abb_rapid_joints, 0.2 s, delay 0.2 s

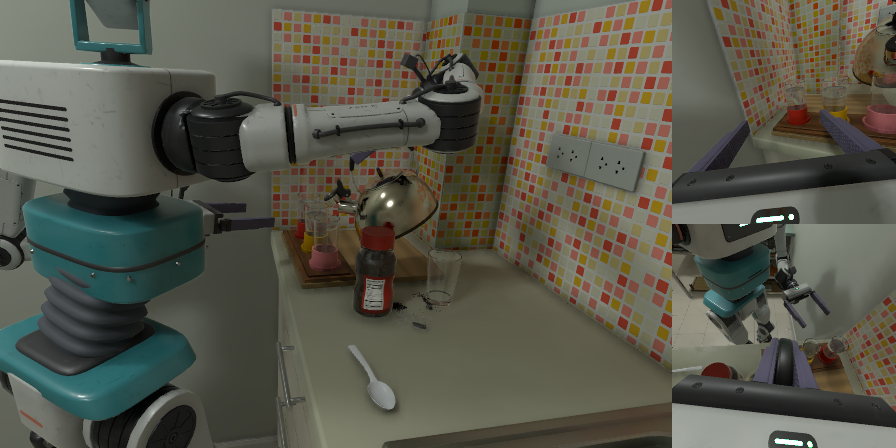R joints 101 54 -88 71 -38 108 -88, 437 -250 282, -36 65 -67, 88 48 0, 21. L joints -6 26 -49 131 134 42 55, 436 26 98, 92 -36 -13, -37 -93 -1, 128. Torso joints 386. Base. Camera -403 -654 437, 84 45 -32, 48 -87 5
T_ROB_R: MoveAbsJ [101.0,54.4,-87.5,70.7,-38.4,107.5,-88.3], vmax, fine, tool0;
T_ROB_R: g_MoveTo 20.9;
T_ROB_L: MoveAbsJ [-5.9,25.9,-49.4,130.8,133.5,42.3,55.4], vmax, fine, tool0;
T_ROB_L: g_MoveTo 128.0;
Set_torso [386.1];
Set_base [0.0,0.0,0.0];

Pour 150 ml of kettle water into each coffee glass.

T_ROB_R: MoveAbsJ [103.5,54.4,-87.5,74.5,-41.2,106.5,-85.3], vmax, fine, tool0;
T_ROB_R: g_MoveTo 0.0;
T_ROB_L: MoveAbsJ [-6.1,26.0,-49.4,130.8,133.4,42.2,55.6], vmax, fine, tool0;
Set_base [-0.2,-0.1,0.0];
